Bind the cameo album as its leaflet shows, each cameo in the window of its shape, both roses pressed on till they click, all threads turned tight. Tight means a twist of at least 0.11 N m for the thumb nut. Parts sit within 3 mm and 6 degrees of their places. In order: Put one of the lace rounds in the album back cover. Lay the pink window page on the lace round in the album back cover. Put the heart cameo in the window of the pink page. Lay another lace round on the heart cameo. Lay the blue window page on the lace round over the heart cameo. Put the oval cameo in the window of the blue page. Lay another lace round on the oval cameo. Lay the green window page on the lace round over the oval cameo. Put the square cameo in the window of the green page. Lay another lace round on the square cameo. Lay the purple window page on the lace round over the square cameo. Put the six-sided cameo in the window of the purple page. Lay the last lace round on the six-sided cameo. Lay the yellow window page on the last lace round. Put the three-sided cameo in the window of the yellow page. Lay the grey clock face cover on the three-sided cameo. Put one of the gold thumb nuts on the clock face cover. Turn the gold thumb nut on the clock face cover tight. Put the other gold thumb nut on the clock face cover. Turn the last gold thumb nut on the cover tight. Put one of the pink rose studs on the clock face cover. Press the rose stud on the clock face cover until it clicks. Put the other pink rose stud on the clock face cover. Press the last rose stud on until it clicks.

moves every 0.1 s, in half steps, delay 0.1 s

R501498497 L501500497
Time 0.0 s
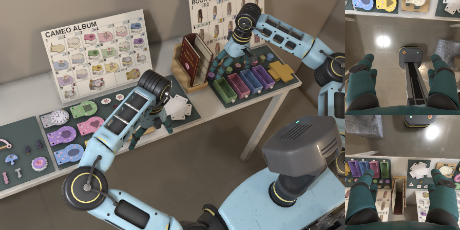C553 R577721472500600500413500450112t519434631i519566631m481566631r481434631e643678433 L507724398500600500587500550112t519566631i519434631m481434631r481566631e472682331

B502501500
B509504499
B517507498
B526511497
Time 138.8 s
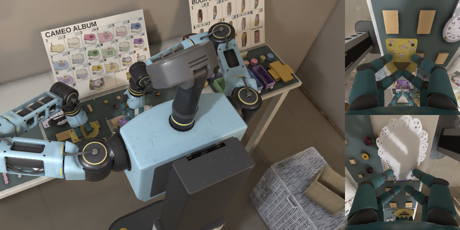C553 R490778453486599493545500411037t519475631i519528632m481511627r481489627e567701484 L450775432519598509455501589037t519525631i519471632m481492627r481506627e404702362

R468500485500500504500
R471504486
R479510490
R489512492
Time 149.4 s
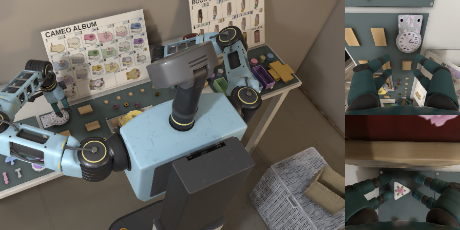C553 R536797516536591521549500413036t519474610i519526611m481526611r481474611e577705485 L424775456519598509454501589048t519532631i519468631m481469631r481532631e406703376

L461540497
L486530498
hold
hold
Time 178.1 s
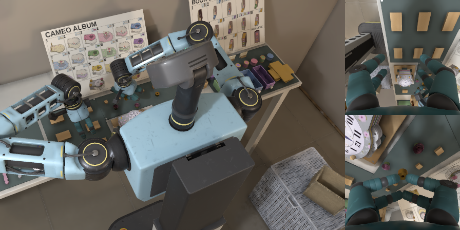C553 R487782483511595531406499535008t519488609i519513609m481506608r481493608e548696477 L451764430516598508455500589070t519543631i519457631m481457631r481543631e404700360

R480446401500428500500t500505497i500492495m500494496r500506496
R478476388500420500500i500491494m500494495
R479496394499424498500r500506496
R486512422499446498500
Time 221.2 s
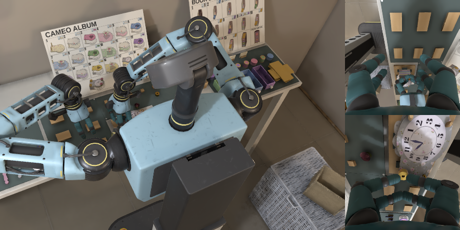C553 R478786452489599493555500416008t519489609i519514608m481505607r481495607e546689475 L451764430516598508455500589070t519543631i519457631m481457631r481543631e404699360

R500502504501544502500
hold
R503502501500514500500
hold
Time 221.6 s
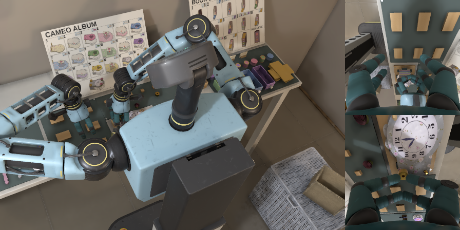C553 R478786453487599496536501407008t519489609i519513608m481505607r481495607e544685473 L451764430516598508455500589070t519543631i519457631m481457631r481543631e404699360

hold
hold
R502498499500500500500
hold
hold
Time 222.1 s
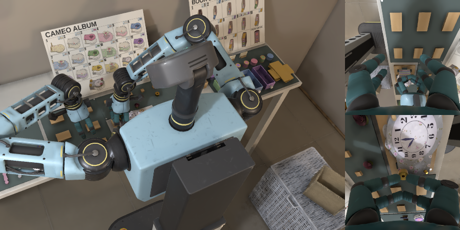C553 R478786453488599496535501406008t519489609i519514608m481505607r481495607e544685473 L451764430516598508455500589070t519543631i519457631m481457631r481543631e404699360

hold
R504500498t500506496i500490494m500493495r500507495
R504502498498500501500t500501499i500498499m500499499r500501499
Rt500498500i500502500m500502500r500498500
R504498498t500496500i500504500m500505500r500495500
R504490498t500491500i500509500m500511500r500489500
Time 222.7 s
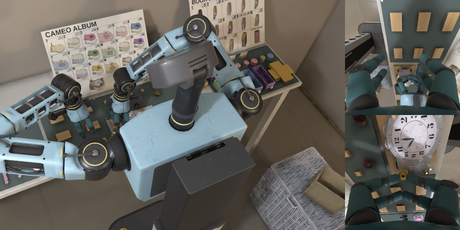C553 R478786453487599495536500407008t519489609i519514608m481507607r481494608e544686473 L451764430516598508455500589070t519543631i519457631m481457631r481543631e404699360

R504480498t500488501i500509501m500513501r500487501
R502468499t500493500i500504500r500489501
R502462499t500498500r500494501
R502462499i500499500
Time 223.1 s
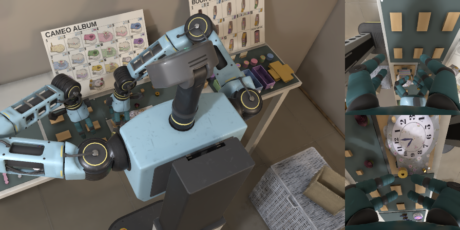C553 R478783453487599495535500407028t519478609i519522609m481518608r481482608e545684473 L451764430516598508455500589070t519543631i519457631m481457631r481543631e404699360

R504470498
R502480499
R502490499
hold
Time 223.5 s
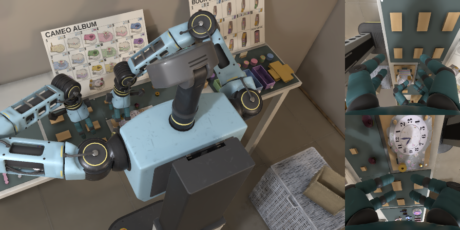C553 R478778453487599495536500407026t519479609i519521609m481521608r481479609e547682473 L451764430516598508455500589070t519543631i519457631m481457631r481543631e404699360

hold
R510502506501486502500
R520504513501470502500
R535510525500448500500
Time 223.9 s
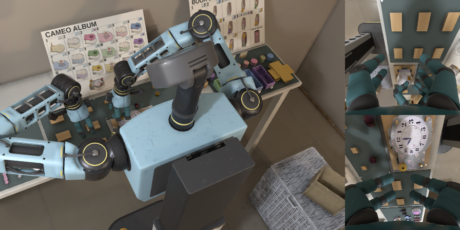C553 R478778453487599495539500408026t519479609i519521609m481521608r481479609e547682473 L451764430516598508455500589070t519543631i519457631m481457631r481543631e404699360

R546514535500428500500
R561518546500410500500
R569518553500396500500
R576520558500388500500
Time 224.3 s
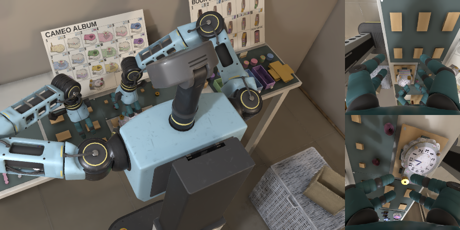C553 R486780460490599490573500432026t519479609i519521609m481521608r481479609e554686478 L451764430516598508455500589070t519543631i519457631m481457631r481543631e404699360

R578520562500384500500
R579522565502384499500
R581522569502384499500e554524514
R580522572502384499500e545518509
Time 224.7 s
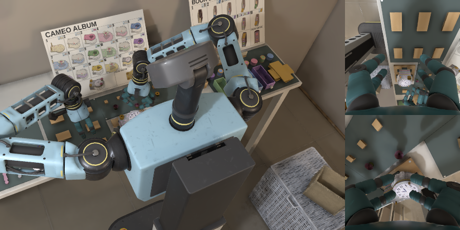C553 R499784470498599486600500490026t519479609i519521609m481521608r481479609e566692483 L452764430516598508455500589070t519543631i519457631m481457631r481543631e404699360

R579520574500384500500
R577520578500384500500
R575520579500386500500
R569520575502394499500
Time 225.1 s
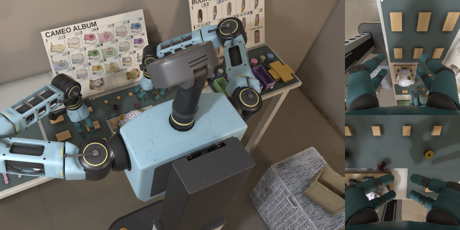C553 R511787483507599488584501554026t519479609i519521609m481521608r481479609e574695484 L452764430516598508455500589070t519543631i519457631m481457631r481543631e404700360

R560516566502406499500
R546512553502426499500
R532508538502446499500
R520504522502470499500
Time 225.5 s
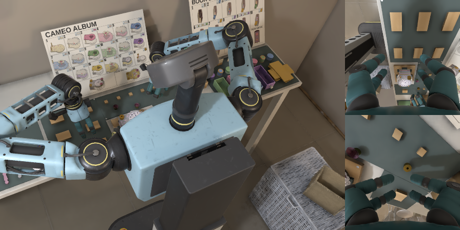C553 R521790494512599493547501588026t519479609i519521609m481521608r481479609e580698484 L452764430516598508455500589070t519543631i519457631m481457631r481543631e404700360

R509502509
hold
R502500499500498500500
hold
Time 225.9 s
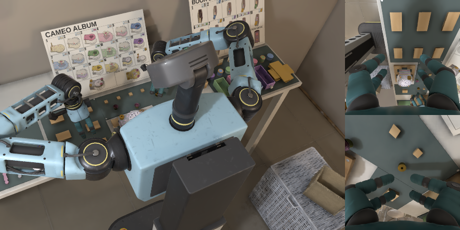C553 R522791496513599495538500592026t519479609i519521609m481521608r481479609e581698484 L452764430516598508455500589070t519543631i519457631m481457631r481543631e404700360

hold
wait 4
R503498501500488500500e491494500
R502498504500472500500
R504498507500450500500
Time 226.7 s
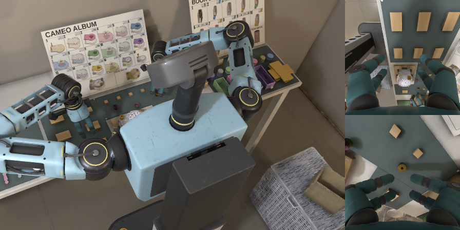C553 R523791496513599495537500593026t519479609i519521609m481521608r481479609e581698484 L452764430516598508455500589070t519543631i519457631m481457631r481543631e404700360

R504500509500432500500
R503500510500422500500
R501500511500422500500
R500498509500434500500
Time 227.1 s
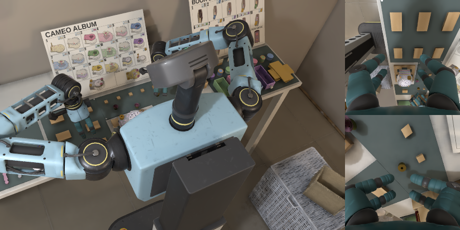C553 R523791498514599499504500600026t519479609i519521609m481521608r481479609e580697484 L452764430516598508455500589070t519543631i519457631m481457631r481543631e404700360

R501498506502452499500
R502498504502472499500
hold
hold
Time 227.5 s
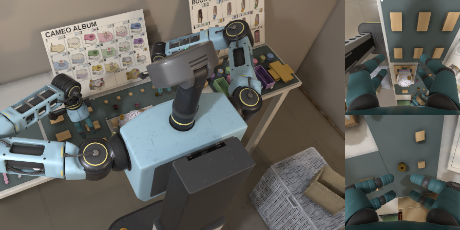C553 R523790499514599504472500596026t519479609i519521609m481521608r481479609e580697484 L452764430516598508455500589070t519543631i519457631m481457631r481543631e404700360

R502500499500498500500
hold
hold
hold
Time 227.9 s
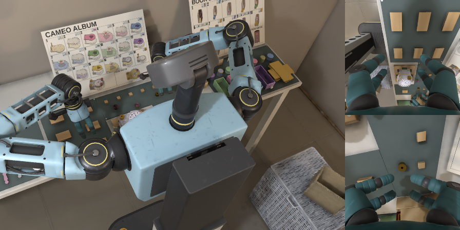C553 R523790499514599504470500595026t519479609i519521609m481521608r481479609e580697484 L452764430516598508455500589070t519543631i519457631m481457631r481543631e404700360

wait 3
R501506497
R501516497
R502528499
R502534499e495532503
R502532499e501534502
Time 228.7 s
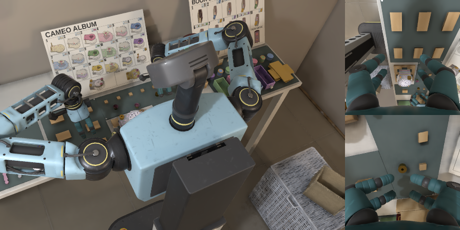C553 R523793499514599504470500595026t519479609i519521609m481521608r481479609e580699485 L452764430515598508455500589070t519543631i519457631m481457631r481543631e404700360

R501528497e496530502
Re500514500
R502508499
hold
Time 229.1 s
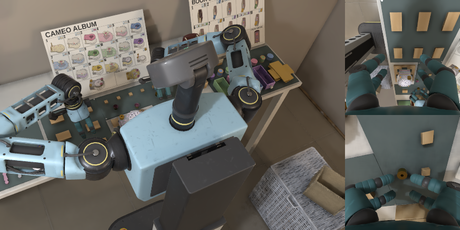C553 R523798499514599504470500595026t519479609i519521609m481521608r481479609e579703485 L452764430515598508455500589070t519543631i519457631m481457631r481543631e404699360

hold
hold
Rt500505500i500495500m500496500r500505500
hold
Rt500505500i500495500m500496500r500505500
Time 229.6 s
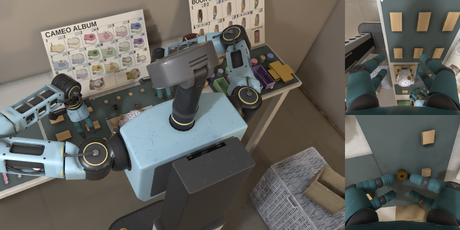C553 R523798499514599504470500595021t519481609i519519609m481519608r481481609e579703485 L452764430516598508455500589070t519543631i519457631m481457631r481543631e404699360

Rt500505500i500495500m500496500r500505500
Rt500505500i500495500m500496500r500505500
Rt500505500i500495500m500496501r500505500
Rt500500501i500498500m500496501r500505500
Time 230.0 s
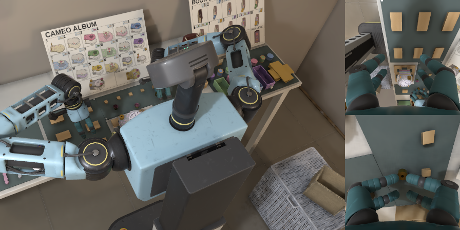C553 R523798499514599504470500595010t519487609i519513609m481514608r481487609e579703485 L452764430516598508455500589070t519543631i519457631m481457631r481543631e404699360

Rt500499500i500501500m500495500r500505500
Rm500495500r500505500
Rm500495500r500505500
Rm500495500
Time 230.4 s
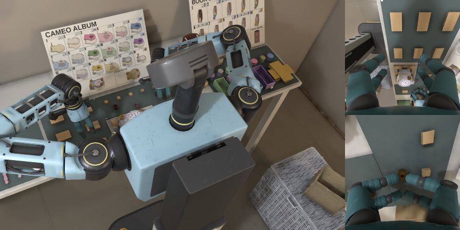C553 R523798499513599504470500595010t519487609i519513609m481509609r481493609e579703485 L452764430516598508455500589070t519543631i519457631m481457631r481543631e404699360

Rt500501500i500499500m500500499r500500499
Rt500503499i500496498m500497497r500503497
Ri500495498r500504497
R502490499t500503498i500495497m500496497r500504497
R502476499t500503498i500495497m500496497r500504497
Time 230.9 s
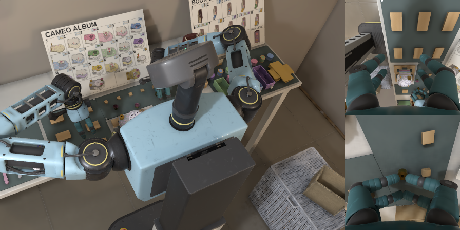C553 R523798499514599504470500595009t519488609i519513609m481507608r481495608e579703485 L452764430516598508455500589070t519543631i519457631m481457631r481543631e404699360

R502450499t500504498i500494497m500495497r500505497
R502424499i500493496
R496402491500494500500t500505497m500494496r500506496
R486390476498480501500i500492495m500493496
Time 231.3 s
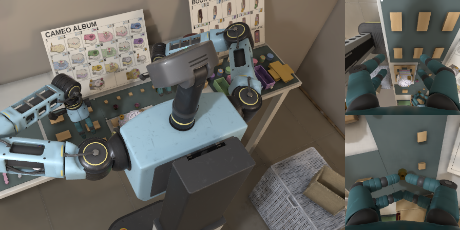C553 R523789499513599505470500595008t519488609i519513609m481507608r481495608e582700485 L452764430516598508455500589070t519543631i519457631m481457631r481543631e404699360

R468402453499458498500
R449432429499434498500e469462495
R432462409499416498500e447472497
R424484397499406498500i500491494m500493495r500507495
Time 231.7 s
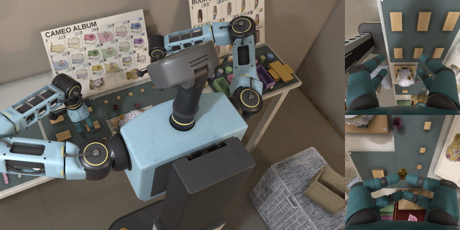C553 R517775492512599508447499585008t519488609i519513609m481506608r481495608e582692484 L452764430515598508455500589070t519543631i519457631m481457631r481543631e404699360

R419494391498402501500
R419498386498402501500
R418500384498402501500
R418500384498400501500
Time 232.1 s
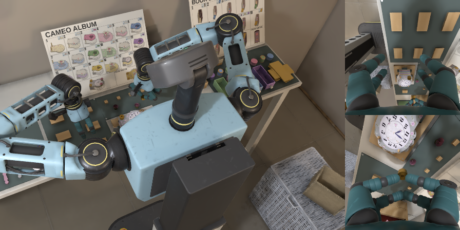C553 R503774474506599513410500544008t519488609i519512609m481506608r481495608e571690483 L451764430515598508455500589070t519543631i519457631m481457631r481543631e404699360

R420502388498406501500
R428504395498414501500e416504475
R443510417499432503500
R463520444499454503500
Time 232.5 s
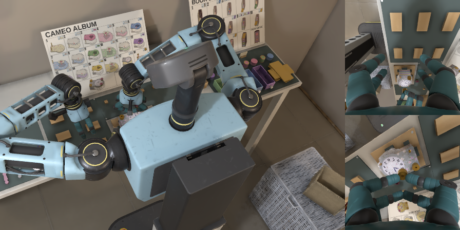C553 R490774456500599514400501492008t519488609i519512609m481506608r481495608e556691480 L451764430515598508455500589070t519543631i519457631m481457631r481543631e404699360

R483522470499476503500
R494516487498490501500
Rt500504498i500493496m500496497r500504497
Rt500502498i500496497m500498498r500503498
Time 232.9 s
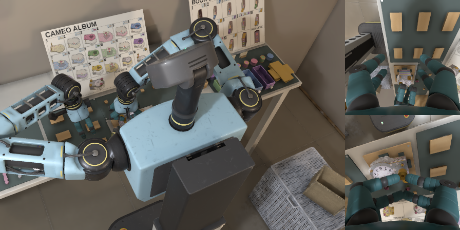C553 R486777451497599513403500477008t519488609i519512609m481506608r481495608e549693478 L451764430516598508455500589070t519543631i519457631m481457631r481543631e404699360

hold
Rm500497498
Rt500503499
hold
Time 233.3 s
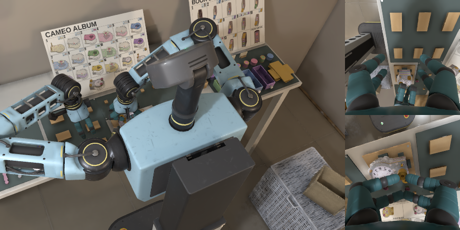C553 R486777451497599513403500477008t519488609i519512609m481507608r481495608e549693477 L451764430516598508455500589070t519543631i519457631m481457631r481543631e404699360

hold
hold
R504506498
R504512498
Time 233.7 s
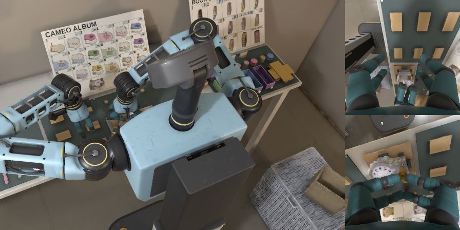C553 R486777451497599513403500477008t519488609i519513609m481507608r481495608e549693477 L451764430516598508455500589070t519543631i519457631m481457631r481543631e404699360

R504520496
R504526496
R504524496
R504520498
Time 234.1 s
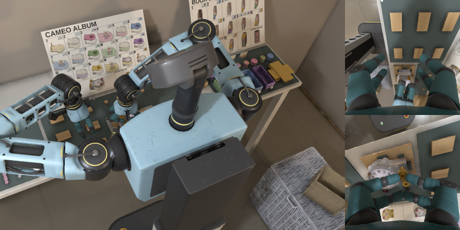C553 R486781450497599513403500477008t519488609i519513609m481507608r481495608e548695477 L451764430516598508455500589070t519543631i519457631m481457631r481543631e404699360

R502512499
hold
hold
hold
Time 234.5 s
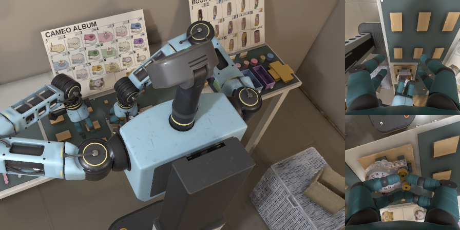C553 R486783450497599513403500477008t519488609i519513609m481507608r481495608e548696477 L451764430516598508455500589070t519543631i519457631m481457631r481543631e404699360

hold
R504500498
R504502498
R504504498
R502506499
R502506499
R502506499
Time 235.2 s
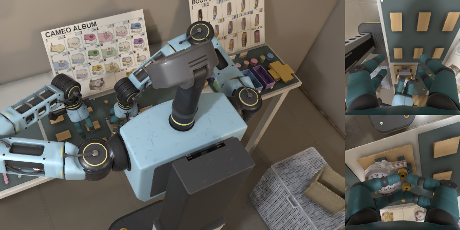C553 R486784450497599513403500477008t519488609i519513609m481507608r481495608e548696477 L451764430516598508455500589070t519543631i519457631m481457631r481543631e404699360

R502506499
R502506499t500503498i500495497m500496498
R502500499i500494496m500495497r500504497
Rt500504498r500505497
hold
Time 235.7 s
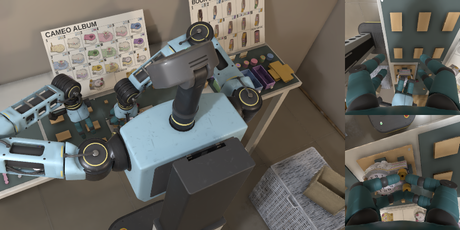C553 R486785450497599513403500477008t519488609i519512608m481507608r481495608e547697477 L452764430516598508455500589070t519543631i519457631m481457631r481543631e404699360

hold
Ri500494497
hold
Rt500503498i500495498m500496498r500503498
R504500500501520502500
R510500502501546502500i500496498m500497498
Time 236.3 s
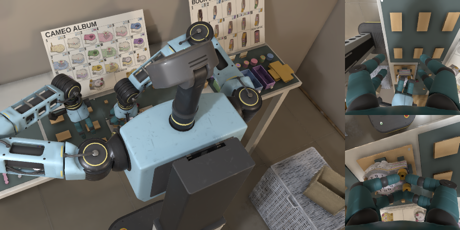C553 R486784450497599513403500477008t519488609i519512609m481507609r481495609e547697477 L451764430516598508455500589070t519543631i519457631m481457631r481543631e404699360

R515500499501582502500i500495497m500496497
R520500499500614500500t500504497m500495497r500504497
R521500494500636500500t500505497i500494496m500494496r500505496
R521500489500646500500i500493496r500506496
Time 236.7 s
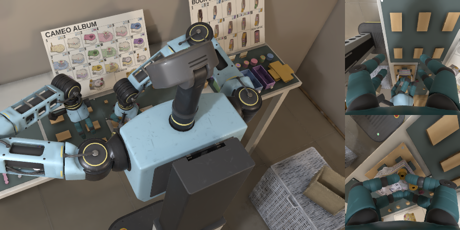C553 R488784450503599513403499525008t519488609i519512609m481507609r481495609e547698477 L451764430516598508455500589070t519543631i519457631m481457631r481543631e404699360

R520500486500650500500t500506496i500492495m500493495r500507495
R516500483500652500500e504510503
R513500480500654500500e504510503
R507502479500654500500e506508504
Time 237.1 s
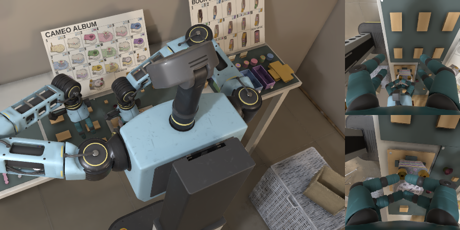C553 R491784448512599506455500590008t519488609i519512609m481507609r481495608e547700477 L452764430516598508455500589070t519543631i519457631m481457631r481543631e404699360

R503502479500654500500
R498502479498652501500
R493502481500652500500
R489502483498652501500
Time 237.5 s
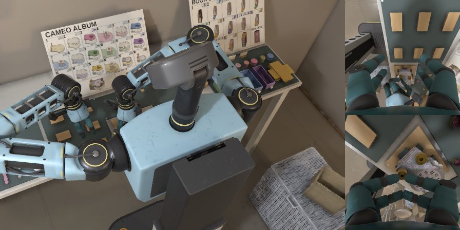C553 R492785443512599495540500592008t519488609i519512609m481507609r481496608e548701478 L451764429516598508455500589070t519543631i519457631m481457631r481543631e404700360

R485502487500654500500
R482502491498654501500e514496506
R480502496498654501500
R480502501498652501500
